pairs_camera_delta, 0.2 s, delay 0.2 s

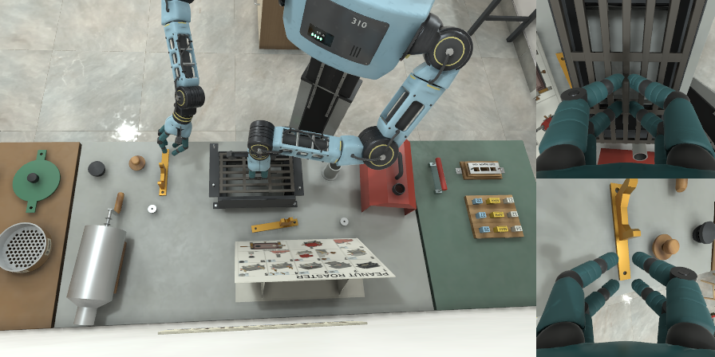R -329 -106 1204, -44 62 65, -89 -20 -41, 14, tips 19 -15 131, 19 15 131, -19 15 131, -19 -16 131. L -34 -27 1123, -8 36 93, -4 -93 35, 1, tips 19 9 130, 19 -8 131, -19 -8 131, -19 9 131. Base. Camera 2026, 8 -35 -93

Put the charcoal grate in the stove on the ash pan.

R: position x=+0 y=+0 z=+0 rotation rx=+0.0 ry=-0.1 rz=+0.0 grip=-1 thumb thumb_x=+0 thumb_y=-1 thumb_z=+0 index index_x=+0 index_y=+0 index_z=+0 middle middle_x=+0 middle_y=+1 middle_z=+0 | L: position x=-1 y=+7 z=+20 rotation rx=-0.3 ry=+0.4 rz=-0.2 grip=-1 thumb thumb_x=+0 thumb_y=-24 thumb_z=-14 index index_x=+0 index_y=+36 index_z=-28 middle middle_x=+0 middle_y=+35 middle_z=-28 ring ring_x=+0 ring_y=-37 ring_z=-29 | base forward=+0 left=+0 turn_left=+0.0
